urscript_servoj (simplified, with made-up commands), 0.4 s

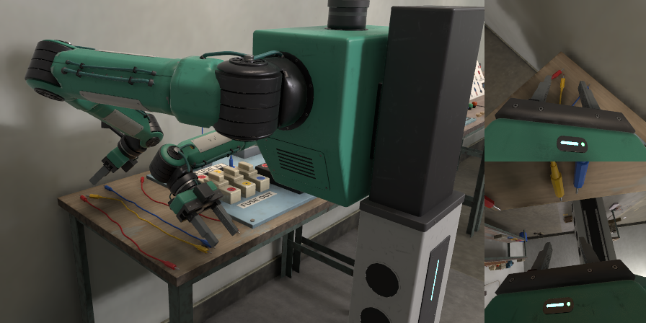R joints 60 -6 -94 91 -67 87 -89, 215 169 61, -80 -7 -60, 9 -100 0, 56. L joints 94 22 -125 93 46 -75 -57, 704 184 62, 60 39 -69, 55 -83 0, 56. Torso joints 610. Base. Camera -429 786 558, 65 -68 -34, -72 -70 2
right: servoj([1.0493, -0.1098, -1.6461, 1.5814, -1.1625, 1.5230, -1.5494])
right: rq_move(126)
left: servoj([1.6393, 0.3806, -2.1781, 1.6232, 0.7958, -1.3174, -0.9923])
left: rq_move(125)
set_torso([0.610])
set_base([0.000, 0.000, 0.0000])

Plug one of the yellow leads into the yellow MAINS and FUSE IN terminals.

right: servoj([1.0436, -0.1190, -1.6508, 1.5711, -1.1648, 1.5200, -1.5504])
left: servoj([1.6168, 0.3890, -2.1622, 1.6152, 0.7764, -1.3204, -0.9999])
set_torso([0.612])
set_base([0.000, 0.000, 0.0001])
